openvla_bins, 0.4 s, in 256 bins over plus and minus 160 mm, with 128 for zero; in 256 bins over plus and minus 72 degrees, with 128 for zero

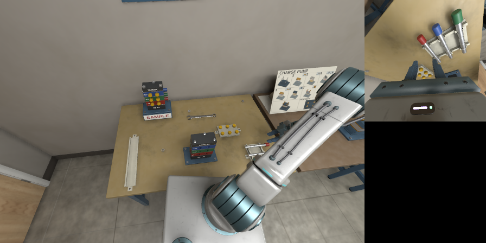R 498 91 806, -41 40 82, -38 74 -55, 38. Base. Camera 808, 0 -59 -80

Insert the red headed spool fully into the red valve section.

163 136 143 131 92 109 88 128 128 128
